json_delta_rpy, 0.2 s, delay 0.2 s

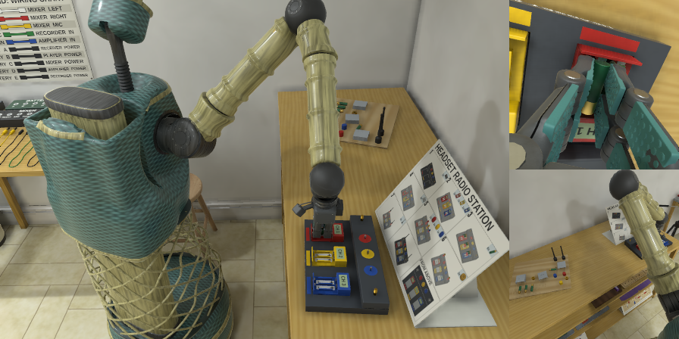R -11 -710 54, 24 10 -97, 89 37 26, 13. Base. Camera -880 -1000 901, 71 41 -57, 47 -88 -5

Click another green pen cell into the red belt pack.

{"arm": {"position": {"x": -0.7, "y": -0.1, "z": -0.6}, "rotation": {"roll": -0.4, "pitch": 0.2, "yaw": 0.0}, "grip": 0.25}}
